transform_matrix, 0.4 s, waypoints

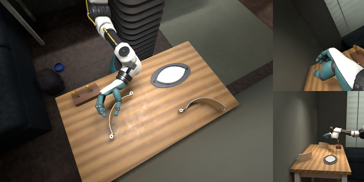R 562 -473 176, 85 -44 -29, -42 -90 12, 30, tips 15 24 125, 21 69 125, 4 69 125, -12 70 122, -27 71 109. Base. Camera 697 -452 693, -29 21 -93, 53 85 3
matrix: 0.313 -0.421 0.851 0.562 -0.016 -0.898 -0.439 -0.473 0.950 0.124 -0.288 0.176; gripper: 0.030; thumb: 0.015 0.024 0.125; index: 0.021 0.069 0.125; middle: 0.004 0.069 0.125; ring: -0.012 0.070 0.122; little: -0.027 0.071 0.109
base: 0.000 0.000 0.000

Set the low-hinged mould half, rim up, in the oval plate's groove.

matrix: 0.313 -0.421 0.851 0.562 -0.016 -0.898 -0.439 -0.472 0.950 0.124 -0.288 0.177; index: 0.021 0.069 0.126; middle: 0.004 0.070 0.125
base: 0.025 0.086 0.167
